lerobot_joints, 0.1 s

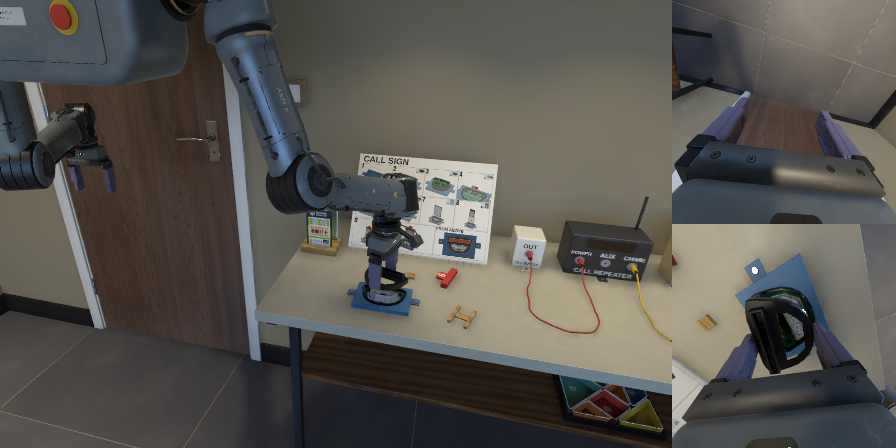R joints -11 19 28 77 -58 -64 -42, 291 -484 824, -1 0 -100, -95 31 0, 77. L joints -9 -4 25 110 0 -99 -21, 340 391 957, 0 0 -100, -9 100 0, 94. Torso joints 633. Base. Camera -652 -600 1416, 88 22 -43, 25 -97 1
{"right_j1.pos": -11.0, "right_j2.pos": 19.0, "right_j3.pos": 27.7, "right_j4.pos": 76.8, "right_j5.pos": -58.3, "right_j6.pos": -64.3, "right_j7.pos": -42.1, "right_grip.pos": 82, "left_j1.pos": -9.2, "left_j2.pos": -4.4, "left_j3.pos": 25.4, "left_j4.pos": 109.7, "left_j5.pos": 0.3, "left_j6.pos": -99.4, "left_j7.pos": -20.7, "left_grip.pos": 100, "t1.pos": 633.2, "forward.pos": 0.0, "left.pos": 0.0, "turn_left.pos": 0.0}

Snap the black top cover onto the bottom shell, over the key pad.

{"right_j1.pos": -12.8, "right_j2.pos": 23.1, "right_j3.pos": 23.3, "right_j4.pos": 75.0, "right_j5.pos": -57.7, "right_j6.pos": -58.4, "right_j7.pos": -52.4, "right_grip.pos": 70, "left_j1.pos": -9.2, "left_j2.pos": -4.4, "left_j3.pos": 25.4, "left_j4.pos": 109.8, "left_j5.pos": 0.3, "left_j6.pos": -99.4, "left_j7.pos": -20.7, "left_grip.pos": 100, "t1.pos": 633.0, "forward.pos": -0.1, "left.pos": -0.2, "turn_left.pos": 0.0}
